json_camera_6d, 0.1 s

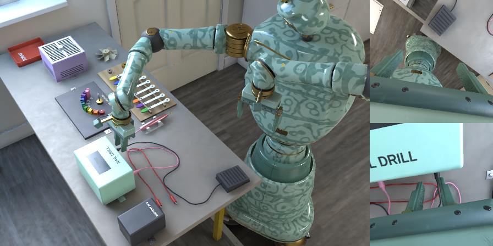R -236 83 1481, -11 75 65, -64 -56 53, 29. L 233 -10 1293, 1 70 72, -85 -37 37, 110. Base. Camera 1188, 0 -70 -72
{"right": {"position": [-0.236, 0.083, 1.481], "rotation": [-0.761, 0.355, -0.542, -0.638, -0.557, 0.531], "gripper": 0.029}, "left": {"position": [0.233, -0.010, 1.293], "rotation": [-0.523, 0.613, -0.592, -0.852, -0.371, 0.369], "gripper": 0.110}, "base": [0.000, 0.000, 0.000]}

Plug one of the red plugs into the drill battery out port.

{"right": {"position": [-0.202, 0.096, 1.453], "rotation": [-0.593, 0.461, -0.661, -0.800, -0.433, 0.415], "gripper": 0.029}, "left": {"position": [0.233, -0.009, 1.293], "rotation": [-0.524, 0.613, -0.592, -0.852, -0.372, 0.369], "gripper": 0.110}, "base": [0.000, 0.000, 0.000]}
